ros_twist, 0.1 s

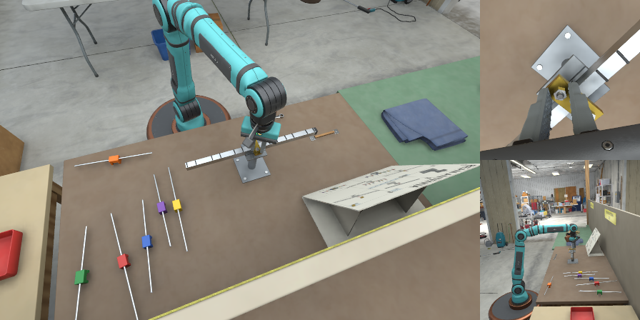R 716 92 169, 0 0 -100, -66 -75 0, 21. Camera 1066 -164 788, -46 25 -85, 44 90 3

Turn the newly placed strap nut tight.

twist: {linear: {x: 0.000, y: 0.000, z: 0.000}, angular: {x: 0.00, y: 0.00, z: 0.00}}
gripper: {position: 0.021}
